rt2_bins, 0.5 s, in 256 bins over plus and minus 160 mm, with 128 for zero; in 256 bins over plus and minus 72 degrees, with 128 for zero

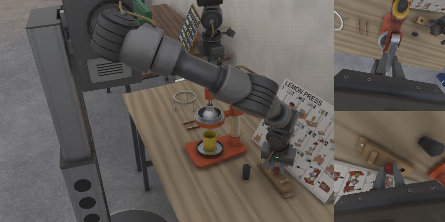R 584 -215 63, 17 20 -97, -77 64 0, 20. L 410 15 378, 0 0 -100, 8 -100 0, 15. Base. Camera 24 -1080 973, 16 82 -54, 97 -23 -6

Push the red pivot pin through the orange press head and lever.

0 128 128 128 128 128 128 255 128 130 109 128 128 128 255 128 128 128
